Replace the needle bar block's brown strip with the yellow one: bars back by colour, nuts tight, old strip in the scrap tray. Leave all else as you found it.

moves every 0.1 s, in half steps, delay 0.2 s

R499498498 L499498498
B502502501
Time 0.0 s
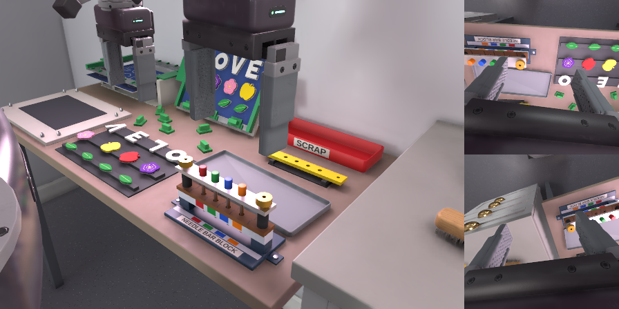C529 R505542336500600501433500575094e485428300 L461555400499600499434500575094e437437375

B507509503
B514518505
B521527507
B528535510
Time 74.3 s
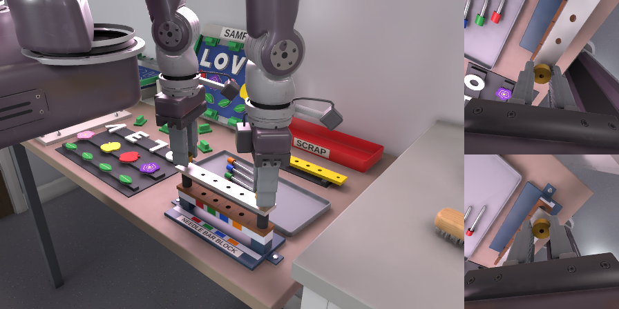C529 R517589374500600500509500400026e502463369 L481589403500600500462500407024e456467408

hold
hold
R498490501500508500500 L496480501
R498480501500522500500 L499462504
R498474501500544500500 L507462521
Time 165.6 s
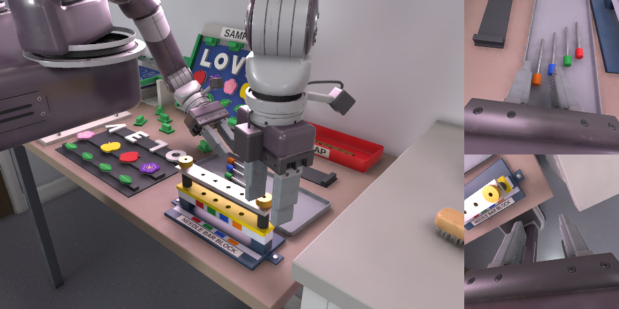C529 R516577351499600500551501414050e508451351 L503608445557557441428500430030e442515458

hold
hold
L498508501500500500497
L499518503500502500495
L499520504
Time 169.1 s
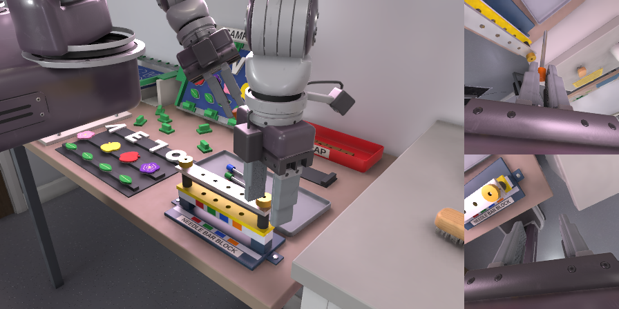C529 R516577351499600500551501414050e508451351 L506564395544580460589464527013e449455418

L501504441471430540500
L500518458480448528500
L499530479488470515500
L498522494
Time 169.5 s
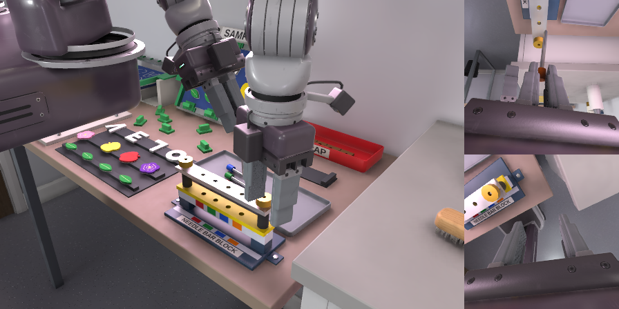C529 R516577351499600500551501414050e508451351 L506565383540584465572495570013e450454410

L496506499498498501500
hold
L498498501
hold
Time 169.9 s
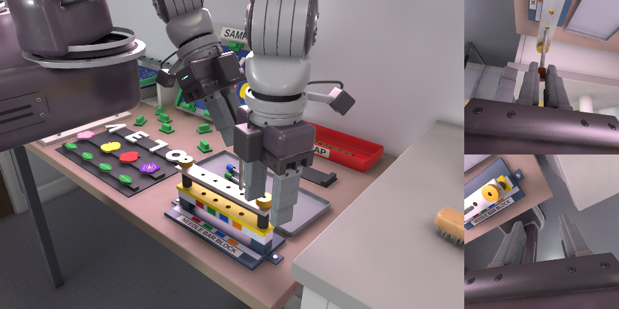C529 R516577351499600500551501414050e508451351 L506568381540585465566500575013e452457408

L499502503
L499508503
L499510503
L498510501
L498510501
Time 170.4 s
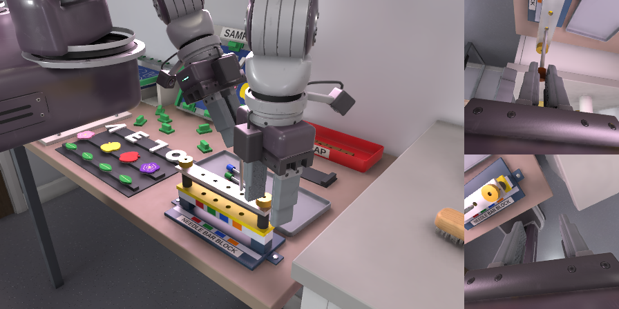C529 R516577351499600500551501414050e508451351 L506569381540585465566500575013e453458408

L498508501
L496506501
hold
hold
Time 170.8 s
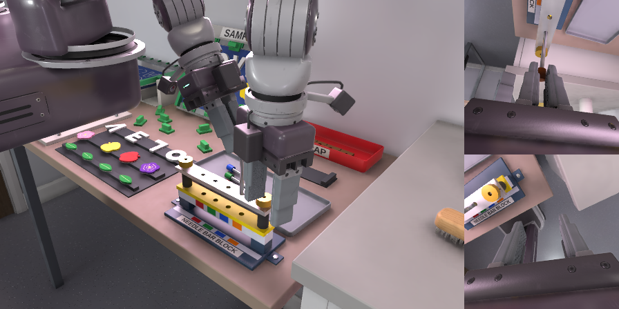C529 R516577351499600500551501414050e508451351 L506572382540585465566500575013e454460408

L498512501501500502500
L498528501
L496540501
L496546501
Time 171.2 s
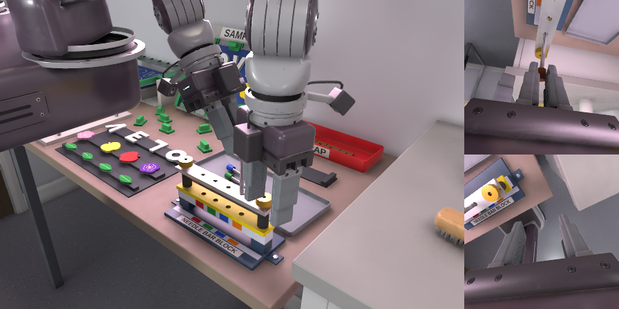C529 R516577351499600500551501414050e508451351 L506574382539585465566501575013e455463407

L498548501
L498548501
L498540501
L496532501500498500515
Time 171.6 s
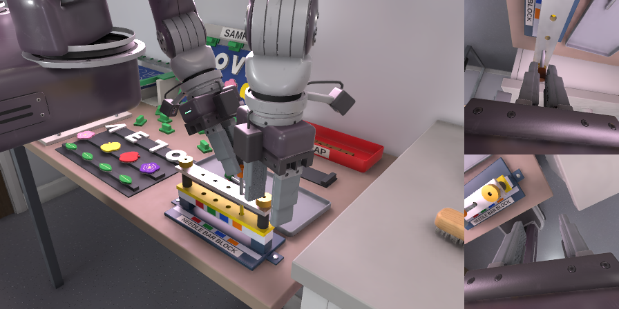C529 R516577351499600500551501414050e508451351 L506585382539585465566501575013e459472407

L496516501
hold
hold
hold
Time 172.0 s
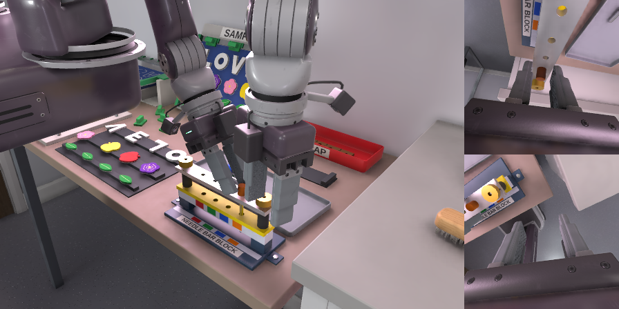C529 R516577351499600500551501414050e508451351 L506591382539585465565501576028e459476407

hold
L498484501
L499466503501504497500
L497452516509524489500
L496448531517544475500
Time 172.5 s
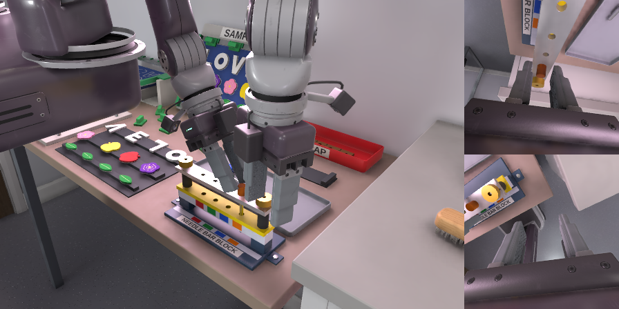C529 R516577351499600500551501414050e508451351 L506587382540585465566500575028e459473407

L495464548526564464500
L494484557530576458500
L495496559533578455500
L497498558536578452500
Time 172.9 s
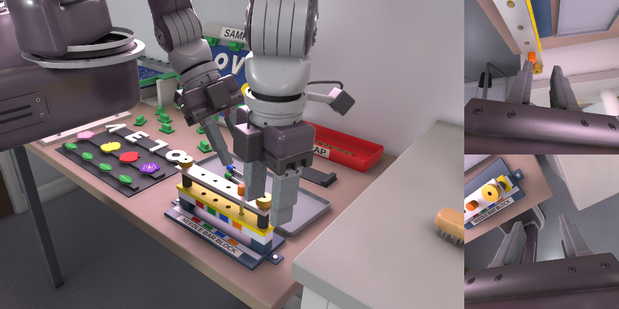C529 R516577351499600500551501414050e508451351 L506580391543581461588471537028e455468416

L494502557537576449500
L492506558537576449500
L493512560539574446500
L495518559541572446500
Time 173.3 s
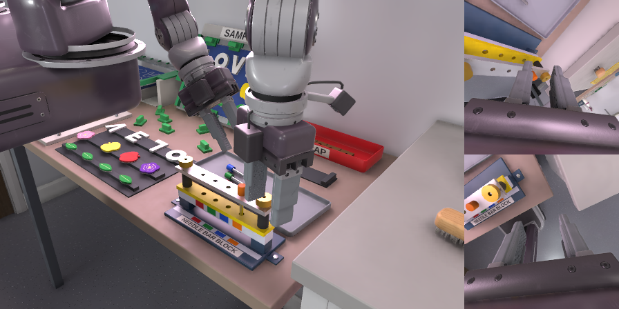C529 R516577351499600500551501414050e508451351 L505580402547576456579441482028e453471424

L495524559542570445500
L495532559542570443500
L494540557541568441500
L493546560543564441500
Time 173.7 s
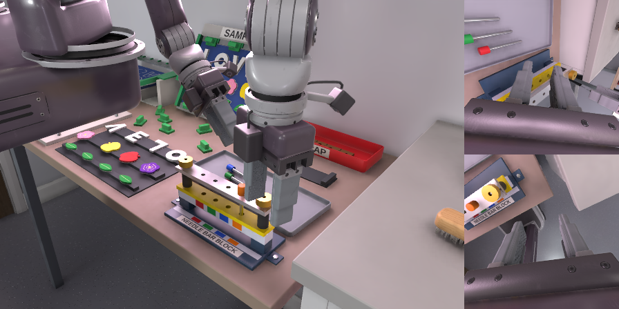C529 R516577351499600500551501414050e508451351 L504585415551570450527432432028e450479435

L493548560544562438500
L493550560546562438500
L494550555545558440500
L494552551542550443500
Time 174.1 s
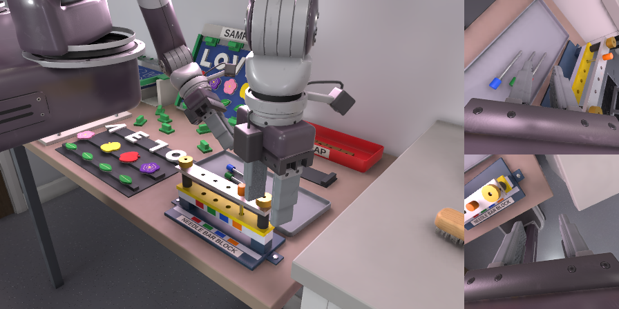C529 R516577351499600500551501414050e508451351 L503595427555562444462460417028e447494446

L495548534529532460500
L494540515515516482500
L498522505506504494500
hold
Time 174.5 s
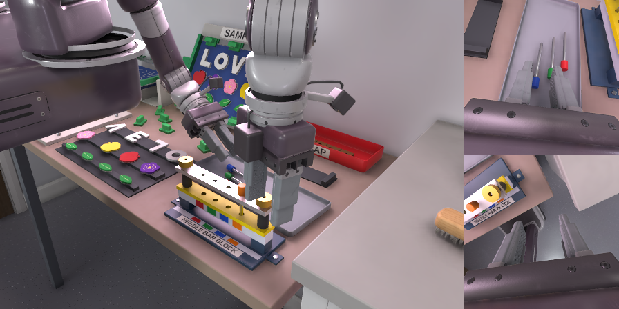C529 R516577351499600500551501414050e508451351 L503606436557557441429498429028e443510453

hold
hold
L498508501500500500500
L499518503500502500497
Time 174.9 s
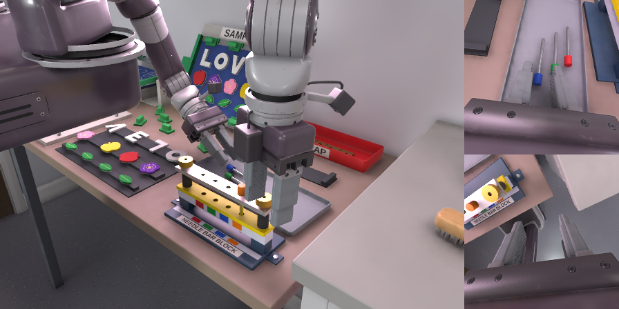C529 R516577351499600500551501414050e508451351 L503608436558557442429500430028e443514453

L499522503
L499518503
L498510501500500500500
hold
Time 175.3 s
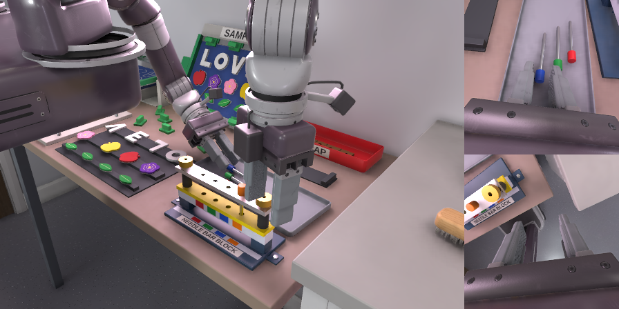C529 R516577351499600500551501414050e508451351 L503612437557557441428500431025e443517454

hold
L498498501500500500484
hold
hold
hold
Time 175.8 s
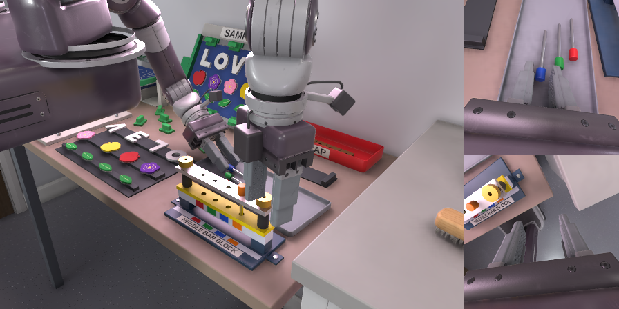C529 R516577351499600500551501414050e508451351 L503613437557557441428500431023e443519454

hold
L497496499500500500495
L498492501
L500482500
L499468498498498501500
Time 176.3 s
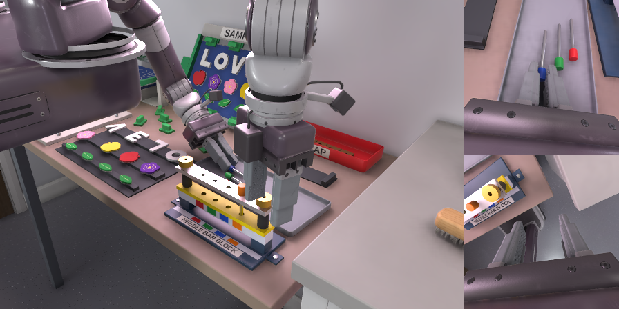C529 R516577351499600500551501414050e508451351 L503613437557557441428500431013e443519454

L498440488491488511500
L496416476480476528500
L495408461467460545500
L495412449456448557500
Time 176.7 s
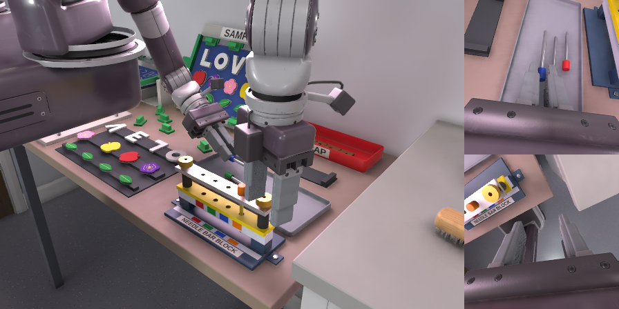C529 R516577351499600500551501414050e508451351 L503601435557559443436488424013e443505452

L495416442453440561500
L497416442454438562500
L495416442454434562500
L494420445455432560500
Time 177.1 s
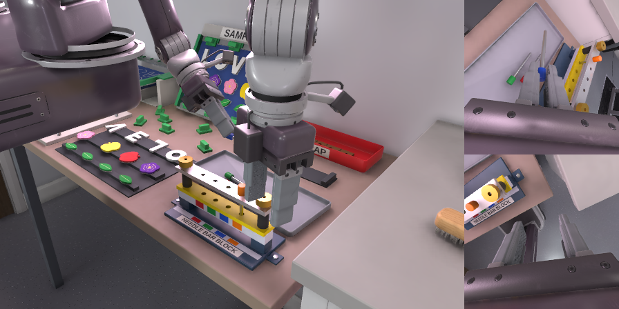C529 R516577351499600500551501414050e508451351 L503583424554566447488444418013e445481443

L496432444456430557500
L496446444456430557500
L496460444458430555500
L496470444459428554500
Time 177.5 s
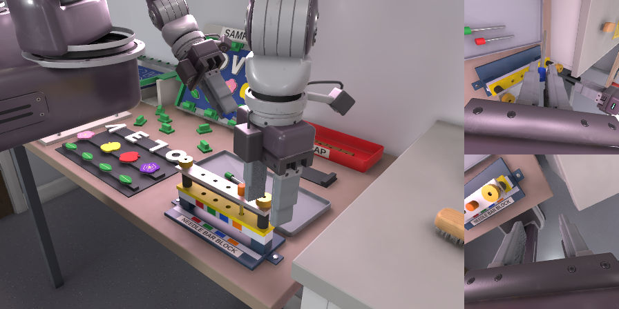C529 R516577351499600500551501414050e508451351 L502569413550572452545431444013e444467435

L496482444461424554500
L494488445463422551500
L494492445464422548500
L494494447463420547500
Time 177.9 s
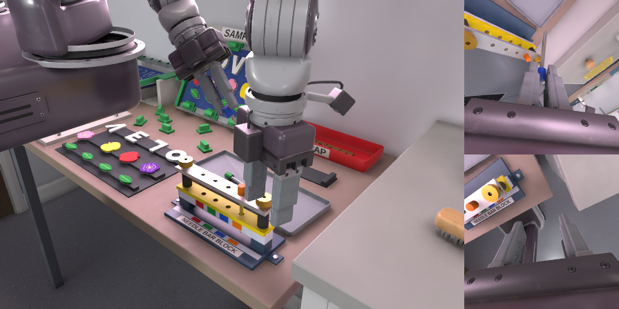C529 R516577351499600500551501414050e508451351 L501564402546578458587450501013e445457425

L495500449466422543500
L494504453471428540500
L495518468478450529500
L498530482486472515500
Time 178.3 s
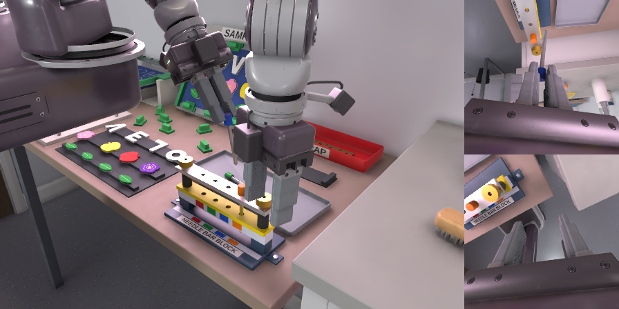C529 R516577351499600500551501414050e508451351 L501564390542583464579487561013e447453415

L497522492494488506500
hold
hold
hold
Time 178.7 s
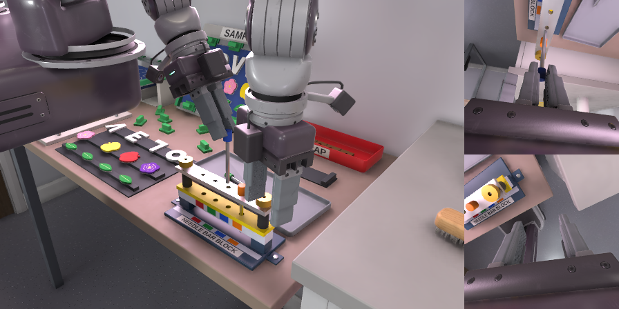C529 R516577351499600500551501414050e508451351 L501568386539585465566501575013e450456411

hold
L498502501502498499500
L498508501
L498510501502500499500
L498510501
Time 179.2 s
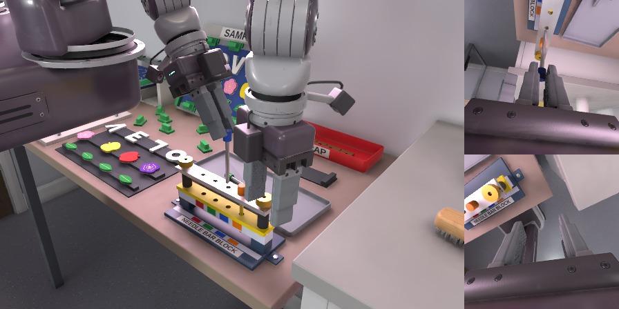C529 R516577351499600500551501414050e508451351 L500569387540585465566500576013e450456411

L498510501
L498510501
hold
hold
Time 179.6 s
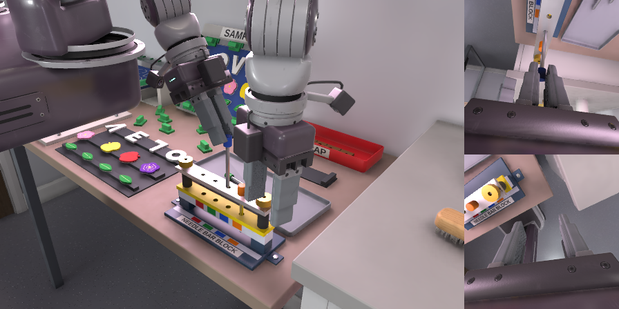C529 R516577351499600500551501414050e508451351 L501572387540585466566500576013e451458410

hold
L498512501
L498528501
L498540501
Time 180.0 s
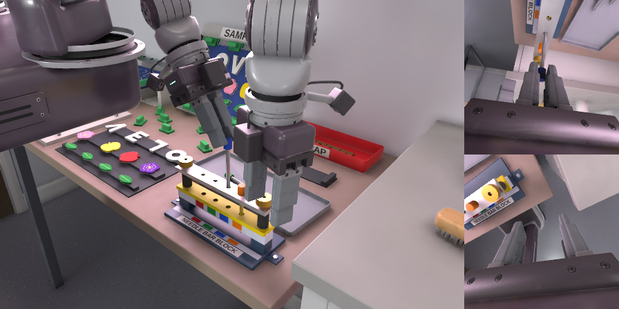C529 R516577351499600500551501414050e508451351 L501572387540585466566499576013e452459410

L498546501
L496550501
L496548501
L498540501
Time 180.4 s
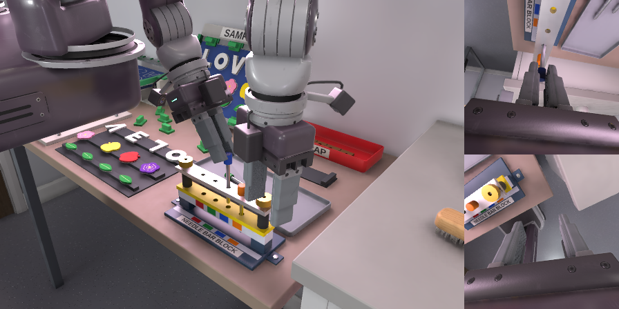C529 R516577351499600500551501414050e508451351 L501580386540585466566500575013e455466410

L498532501500500500515
L496516501
L496504501
L498498501
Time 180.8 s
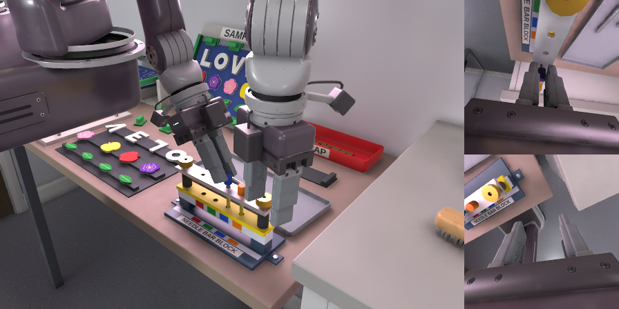C529 R516577351499600500551501414050e508451351 L501590386539585466566500575027e458475410

hold
hold
L498484501
L497466503501504497500
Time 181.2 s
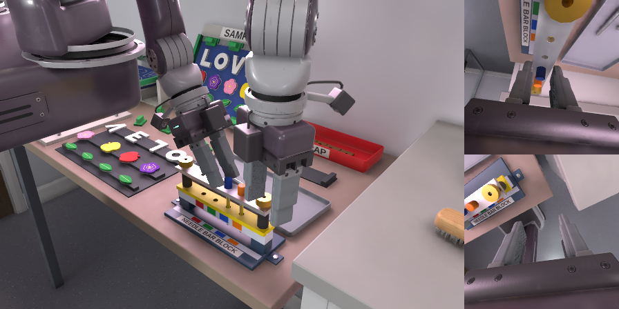C529 R516577351499600500551501414050e508451351 L501590387540585466566500575028e458475410

L499452515510526486500
L499448528520552472500
L501464540529574460500
L499484547534584452500
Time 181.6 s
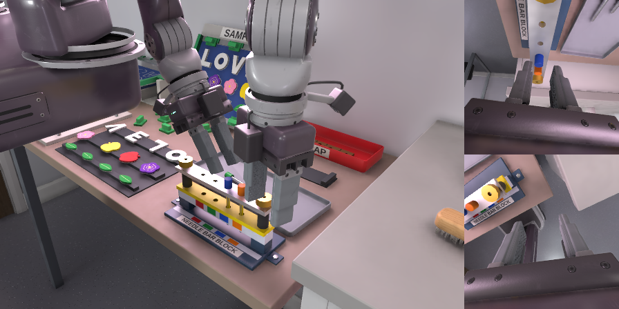C529 R516577351499600500551501414050e508451351 L501583389541584465575491566028e456470411

L500496549537586449500
L502500550541586446500
L502504550542584443500
L500510549544582443500
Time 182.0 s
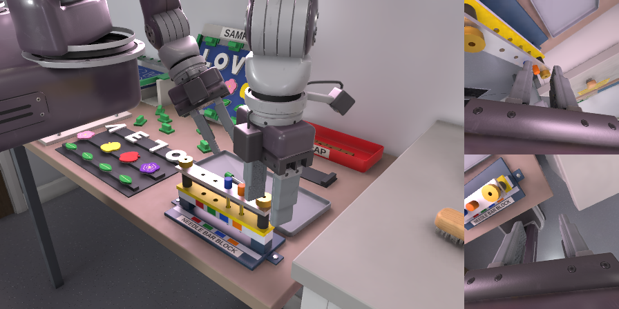C529 R516577351499600500551501414050e508451351 L501580399546578458587451504028e452468421

L498518549545580440500
L498526549546580438500
L500538549546576438500
L501548551547574435500
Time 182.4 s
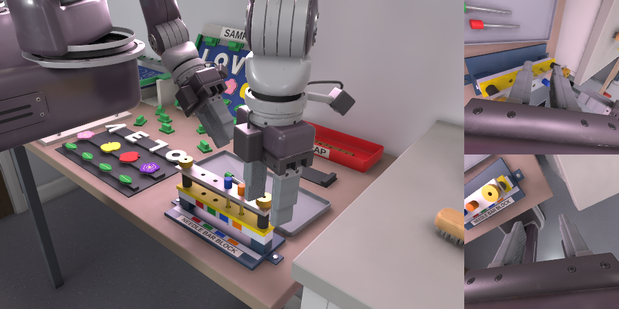C529 R516577351499600500551501414050e508451351 L502583409550572452542431442028e449475431

L501552551549572434500
L501554551550570432500
L500556549550566432500
L499556545545560436500
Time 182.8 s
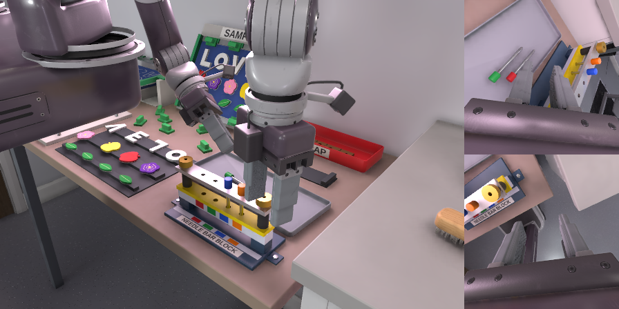C529 R516577351499600500551501414050e508451351 L502593420554564446470454416028e447490441

L496554531533542455500
L497548516519520474500
L498528505509506490500
L498508501
